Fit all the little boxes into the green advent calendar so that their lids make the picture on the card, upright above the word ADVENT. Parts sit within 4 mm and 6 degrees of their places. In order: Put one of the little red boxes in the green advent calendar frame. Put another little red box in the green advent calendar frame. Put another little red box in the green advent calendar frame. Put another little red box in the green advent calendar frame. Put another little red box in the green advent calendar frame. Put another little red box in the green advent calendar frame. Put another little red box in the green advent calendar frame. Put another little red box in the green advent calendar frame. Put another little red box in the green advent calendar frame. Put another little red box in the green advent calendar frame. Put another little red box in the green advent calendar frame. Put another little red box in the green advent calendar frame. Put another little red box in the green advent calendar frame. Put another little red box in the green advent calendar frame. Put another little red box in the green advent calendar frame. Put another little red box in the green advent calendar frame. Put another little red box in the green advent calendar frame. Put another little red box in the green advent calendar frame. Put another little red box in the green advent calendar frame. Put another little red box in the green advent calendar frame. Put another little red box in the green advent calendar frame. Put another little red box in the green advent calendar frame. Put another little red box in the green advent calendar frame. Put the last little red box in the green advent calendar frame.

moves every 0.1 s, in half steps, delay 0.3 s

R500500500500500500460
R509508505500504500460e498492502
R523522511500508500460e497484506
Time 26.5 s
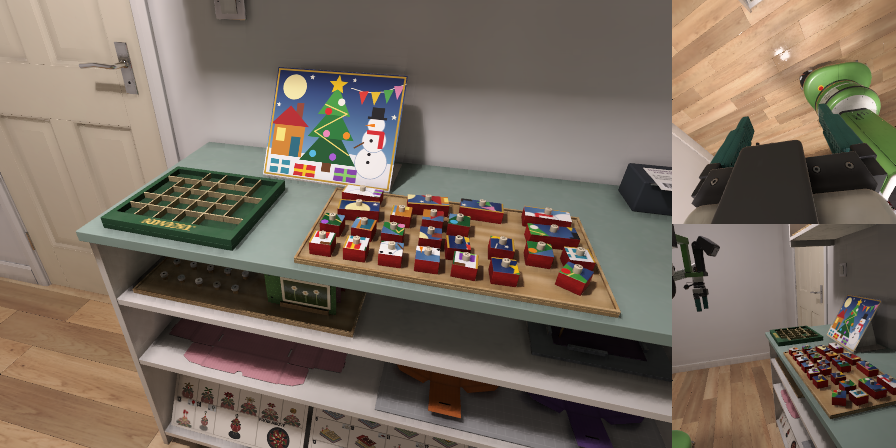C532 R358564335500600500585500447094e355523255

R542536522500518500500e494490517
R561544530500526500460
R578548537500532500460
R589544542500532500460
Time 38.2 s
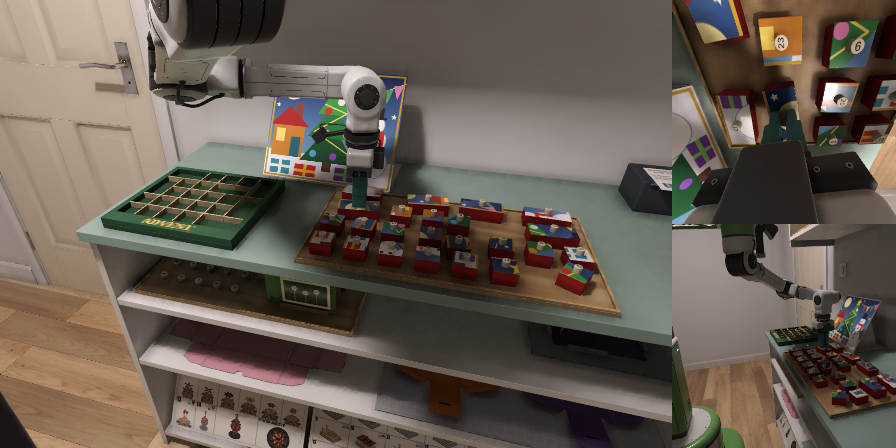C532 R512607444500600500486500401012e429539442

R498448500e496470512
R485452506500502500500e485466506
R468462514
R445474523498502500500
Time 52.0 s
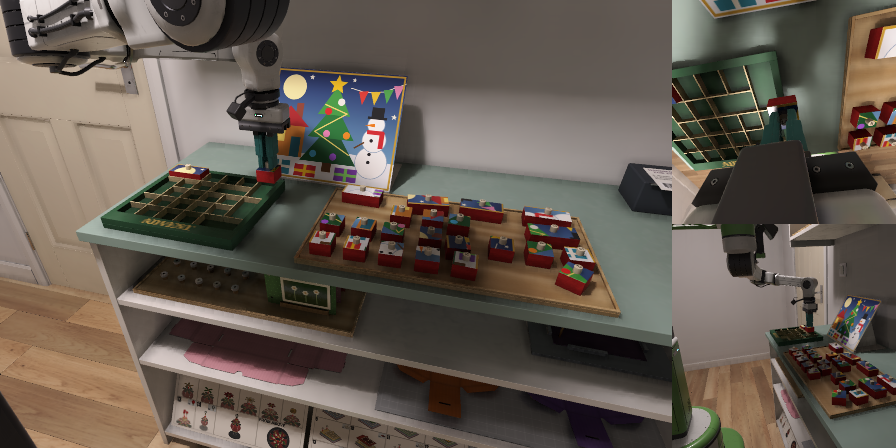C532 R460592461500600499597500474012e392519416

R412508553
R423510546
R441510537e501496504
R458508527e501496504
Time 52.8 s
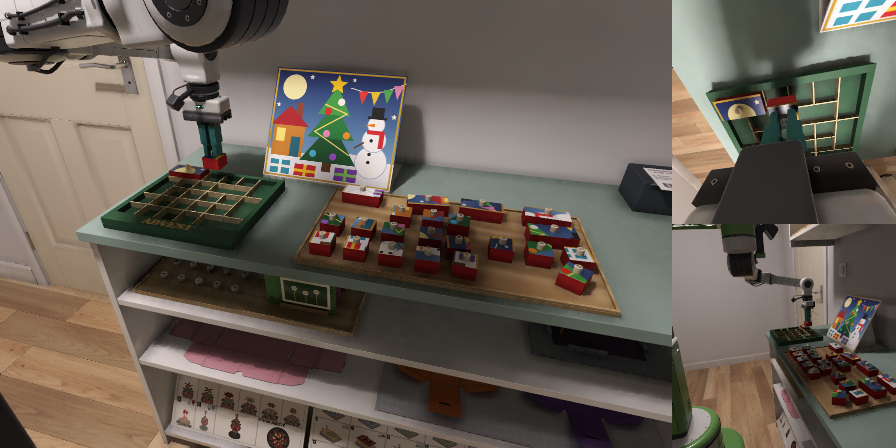C532 R426594482500600500596500473012e389518411

R500500500
hold
hold
R500510500
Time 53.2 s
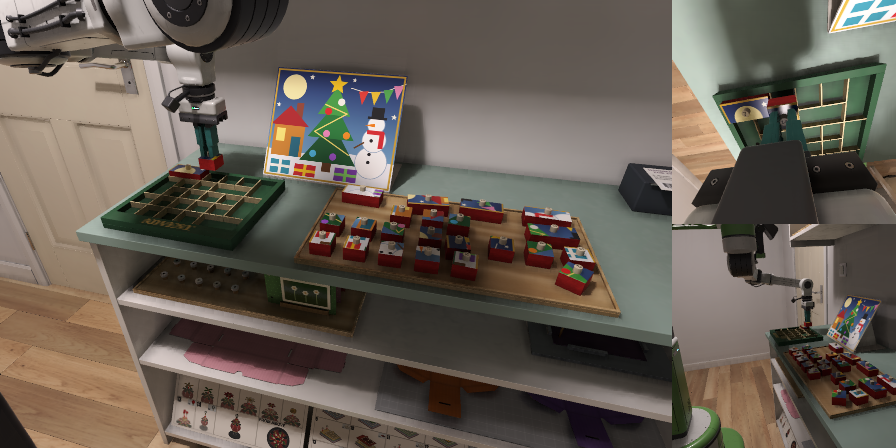C532 R424595484500600500596500472012e389519411

R502520500500498500500
R502526500
R500526500
R498524500
R500522500
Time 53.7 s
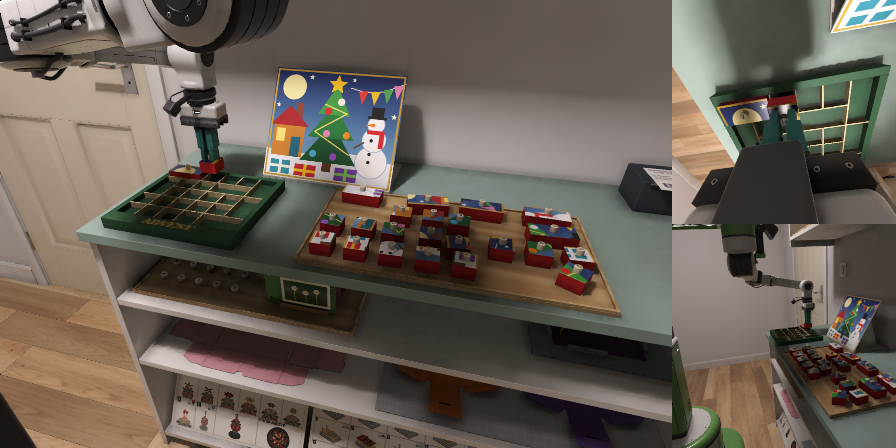C532 R425598484500600500596500473012e390520411

R500520500
R500518500
R500514500
R500508500
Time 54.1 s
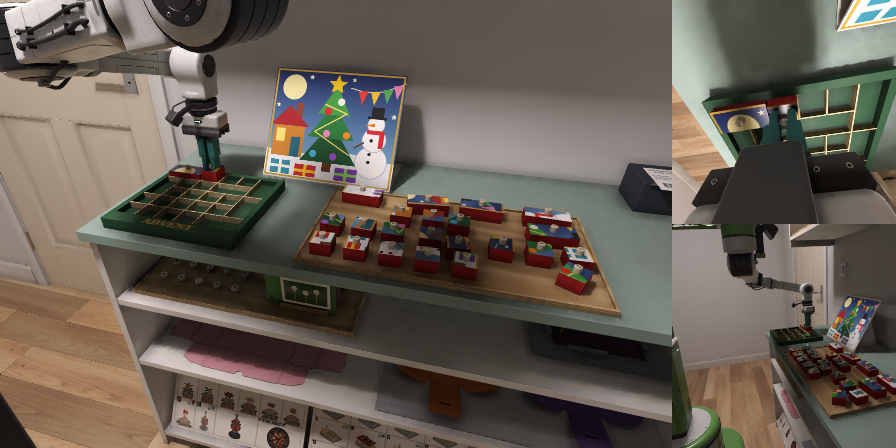C532 R424603484500600500596500473012e390523411

hold
hold
R502502500500500500510
R502502500500500500508
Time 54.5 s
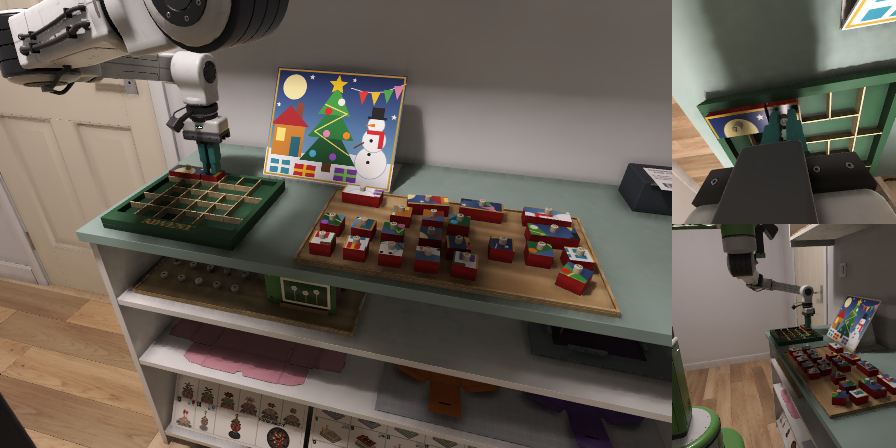C532 R424606484500600500596500473012e391525411

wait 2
R500496500500500500509
R500484500500504500500
R502472498500510500500e494478499
R513466492500516500500e494472501
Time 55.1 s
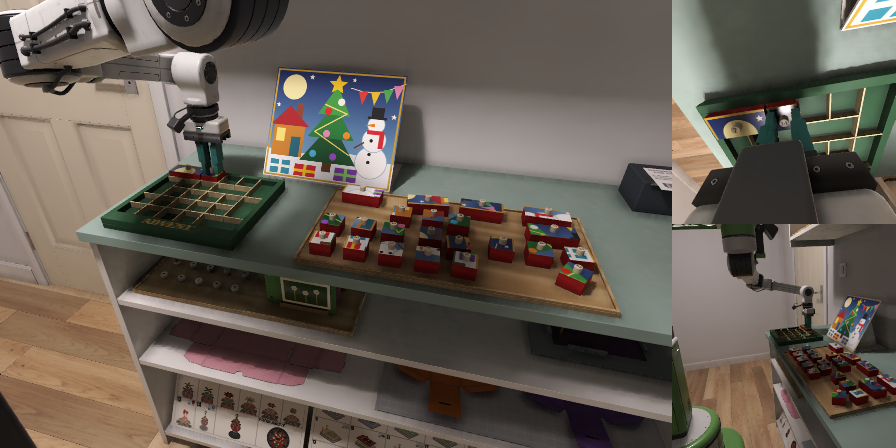C532 R425606484500600500596500473022e391525411

R528466484500522500500
R552476475500526500500
R571484465500526500500
R586492457498524500500
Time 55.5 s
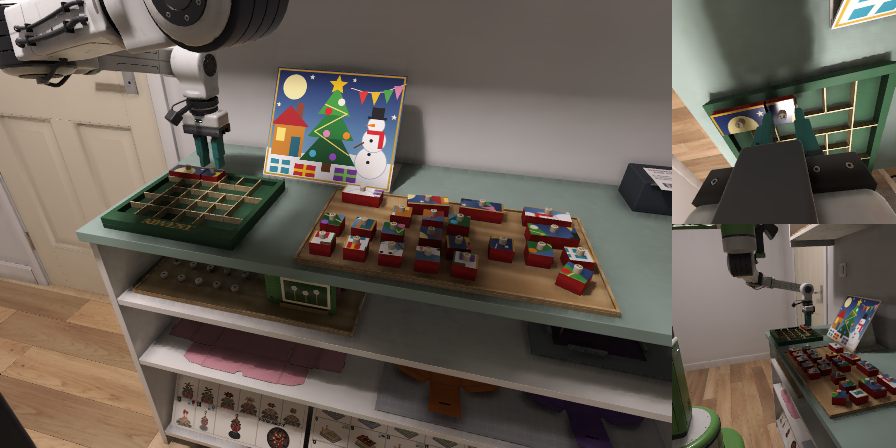C532 R426601483500600500594500467030e390522411

R595496454498524500500e511496522
R599500453500526500500e516498528
R599500453500526500500e524502535
R599500453500526500500e527508538
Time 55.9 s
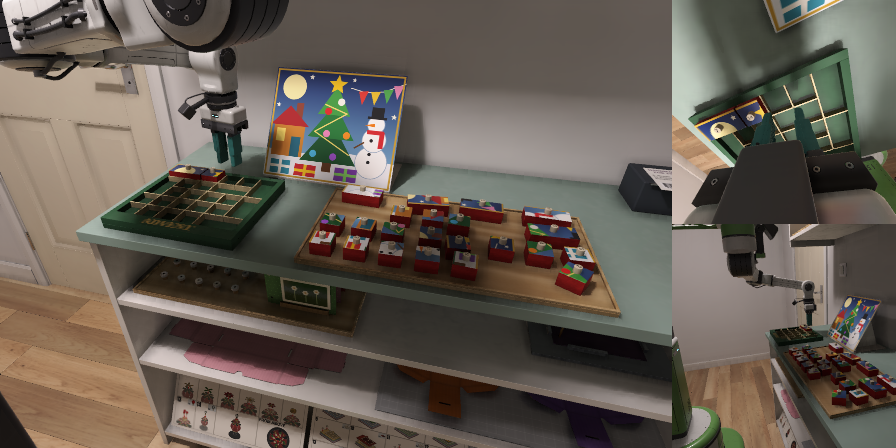C532 R440598476500600500587500450030e390520412

R597500452500524500500e533508543
R597500450498524500500e538510547
R597498452498526500500e547512553
R599498453500526500500e553512555
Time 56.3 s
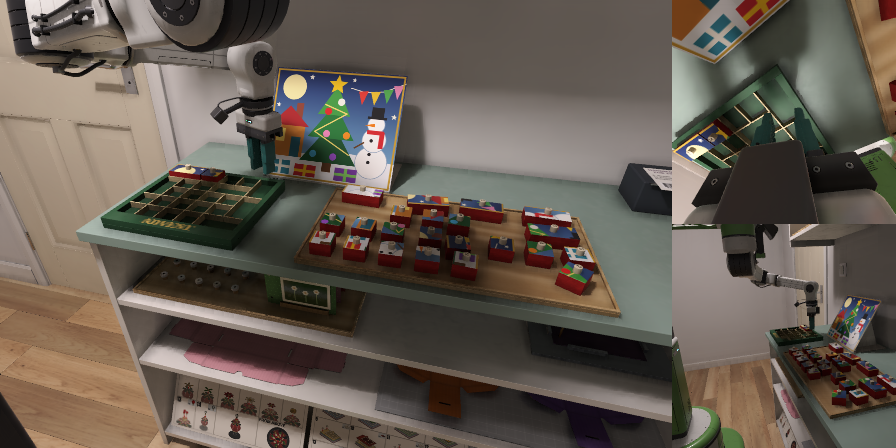C532 R461598466500600500575501434030e395520419

R597498452500524498500e559514554
R597500452500524498500e567516555
R599500453500526500500e579516559
R599500451500526500500e585514558
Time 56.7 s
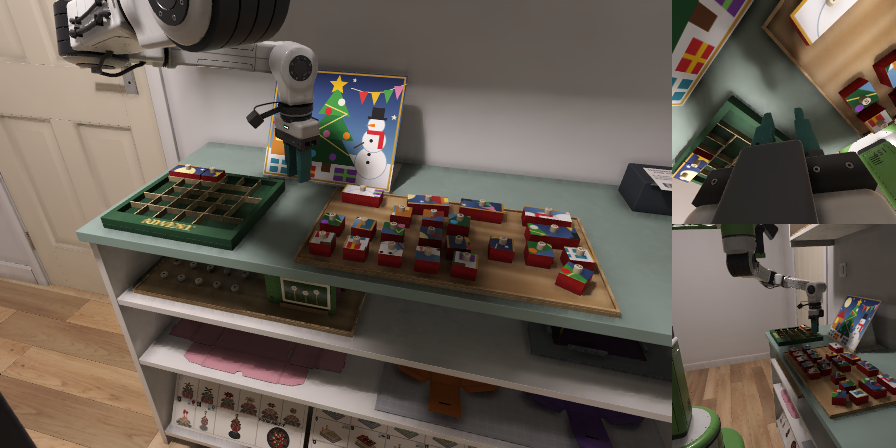C532 R482598456499600500562500421030e405522430

R597498452498526500500
R597498452498526500500
R597500452500524500500
R599500453500524498500
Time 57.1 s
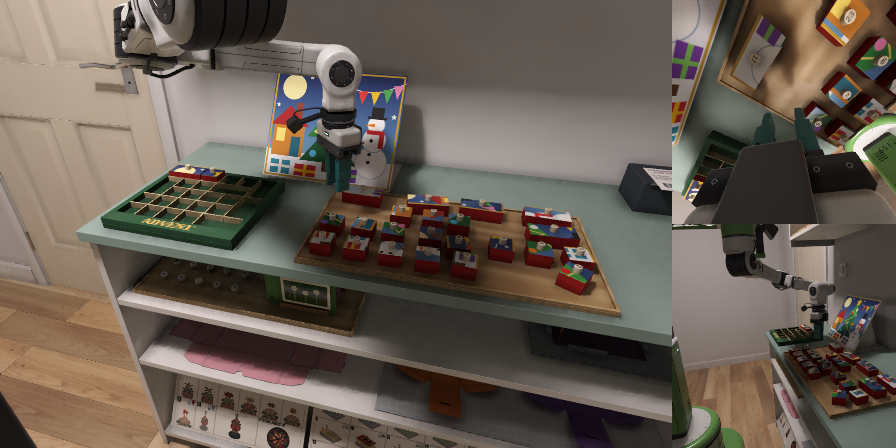C532 R503598445500600500546500411030e421526443

R599500451500526498500e611510531
R597500450500526500500
R597498452500524500500
R597498452500524500500
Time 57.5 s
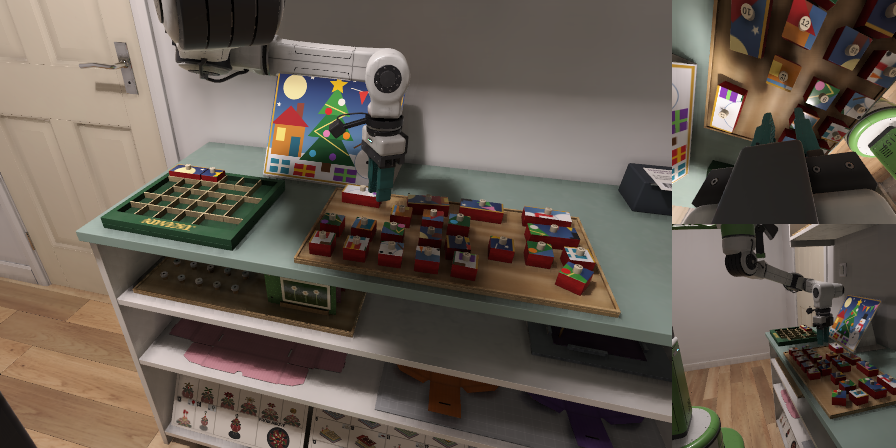C532 R524598435500600500529500404030e443530452

R597500452500526498500e615502499
R599502453500526498500e614498493
R597504452500526498500
R589508455500526500500
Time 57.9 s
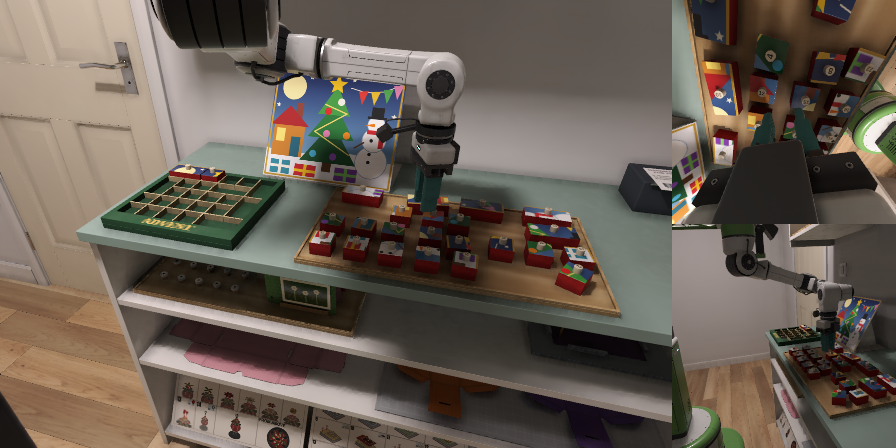C532 R545598424499600500510500401030e468532455

R578510462500524500500
R562512470500524498500
R545512478500524498500
R528508486500520498500
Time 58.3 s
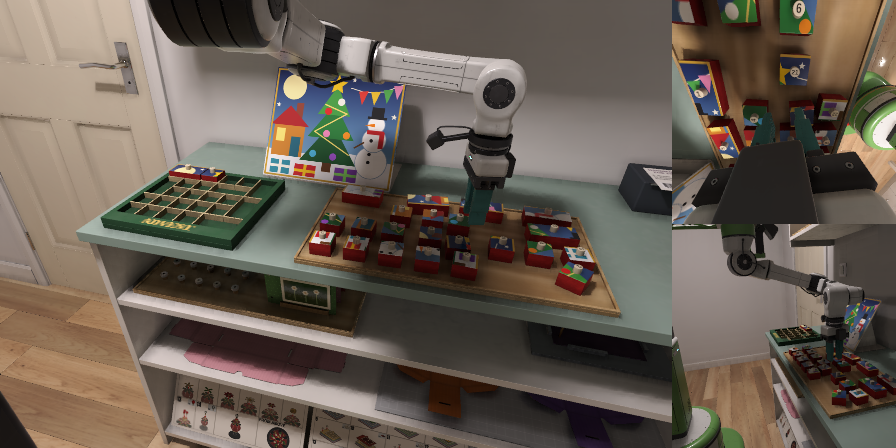C532 R565599414499600500491500400030e492532452

R515506492500514498500e517494496
R504504497500508500500
hold
R500500502
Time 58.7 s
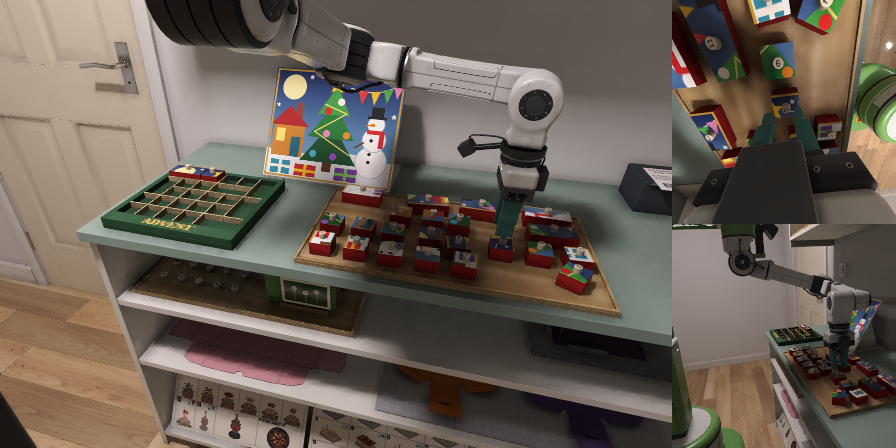C532 R575601409500600500474500403030e503533448

hold
hold
hold
R500514498
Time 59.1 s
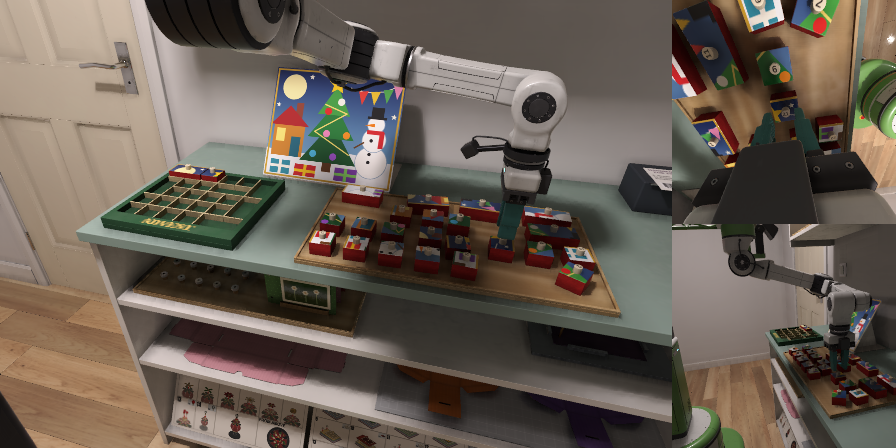C532 R576602409500600500471500404030e504532448

R499526496
R498524498500502500500
R498514498500502500470
R500508500
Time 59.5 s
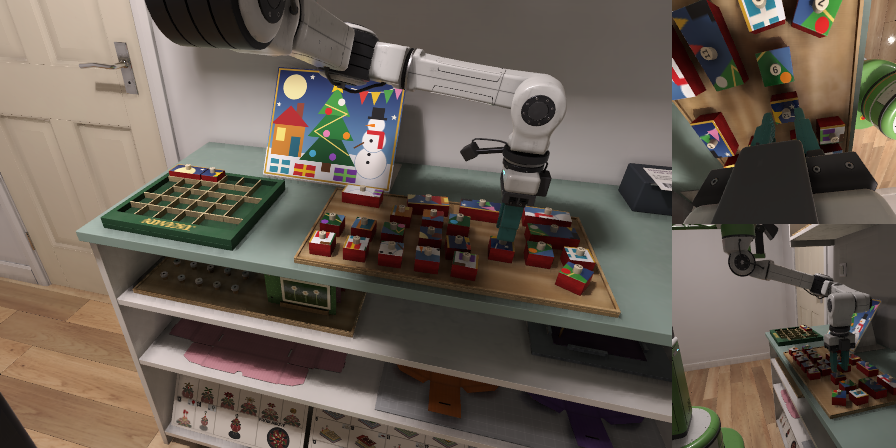C532 R576604409500600500471500404030e504533448

hold
hold
R500500500
hold
